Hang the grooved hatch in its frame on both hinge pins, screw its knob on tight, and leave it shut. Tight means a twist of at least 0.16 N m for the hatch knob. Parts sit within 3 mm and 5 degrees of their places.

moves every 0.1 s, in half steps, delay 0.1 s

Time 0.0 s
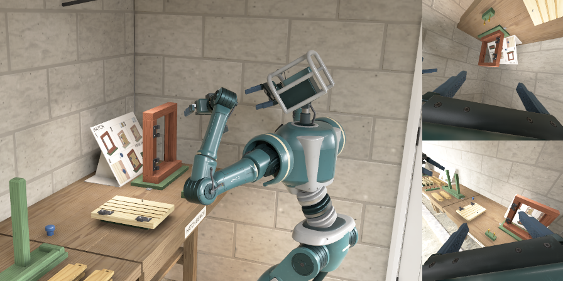C515 R546591778407528475465463586110e615638830 L496589690466540585407497464110e498633610

hold
R500496500 L500496500
R500484500e500484500 L500484500e500484500
R500470500e500470500 L500470500e498470501
R500458500e498458501 L500458500e502458499
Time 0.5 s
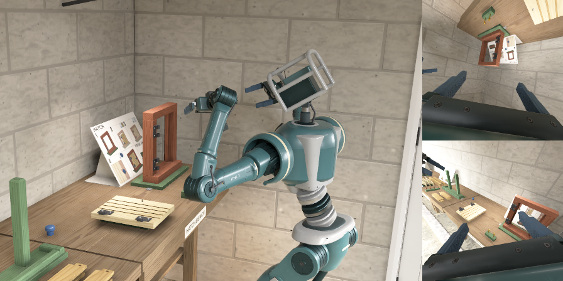C515 R546588778407528475465463586110e615636830 L495586690466540585407497464110e498631609

R500454500e496454501 L500454500e503452495
R500460500e497460500 L500460500e502460499
R500462500e500462500 L500462500e500462500
R500464500e500464500 L500464500e500464500
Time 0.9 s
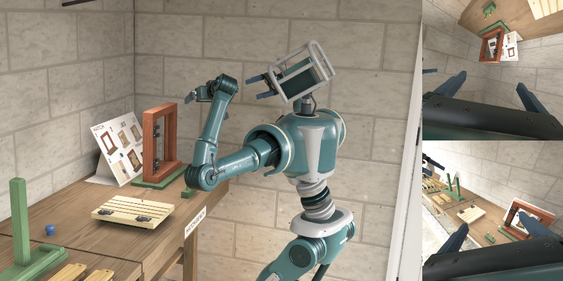C515 R546580778407528475465463586110e614627830 L496578690466540585407497464110e499621609

R500466500e500466500 L500466500e500466500
R500464500e500466500 L500466500e500466500
R500462500e500462500 L500462500e500462500
R500464500e502464499 L500462500e498464501
